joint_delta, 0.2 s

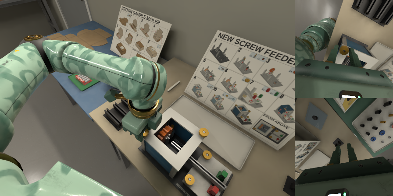R joints 127 87 -114 112 -126 117 -143, 376 -459 1061, 0 0 -100, -78 -62 0, 22. L joints 84 37 -85 135 121 -118 -143, 312 119 990, 0 1 -100, 98 -18 -1, 35. Torso joints 350. Base. Camera 133 30 1383, 59 26 -76, 39 -92 0

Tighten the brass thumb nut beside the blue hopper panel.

L535505460503480552739500 B500500500
